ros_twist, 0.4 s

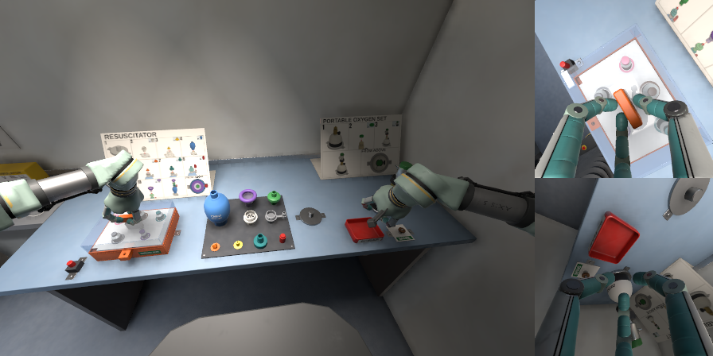R 475 -417 146, 46 -21 -87, 89 8 45, 31, tips 0 -24 147, 20 12 146, -20 12 147. L 572 402 115, 13 40 -91, 99 -8 11, 22, tips 0 24 147, 13 -11 145, -13 -11 144. Base. Camera 111 -11 617, 77 -10 -63, -12 -99 0

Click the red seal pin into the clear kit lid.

right_twist: {linear: {x: 0.000, y: -0.001, z: 0.000}, angular: {x: 0.00, y: 0.00, z: 0.00}}
right_gripper: {position: 0.031}
right_thumb: {thumb_x: 0.000, thumb_y: 0.000, thumb_z: 0.000}
right_index: {index_x: 0.000, index_y: 0.000, index_z: 0.000}
right_middle: {middle_x: 0.000, middle_y: 0.000, middle_z: 0.000}
left_twist: {linear: {x: -0.069, y: 0.006, z: 0.034}, angular: {x: -0.02, y: 0.03, z: -0.42}}
left_gripper: {position: 0.035}
left_thumb: {thumb_x: 0.000, thumb_y: 0.000, thumb_z: 0.000}
left_index: {index_x: 0.008, index_y: -0.001, index_z: 0.002}
left_middle: {middle_x: -0.013, middle_y: -0.002, middle_z: 0.003}
cmd_vel: {linear: {x: 0.000, y: 0.000}, angular: {z: 0.000}}
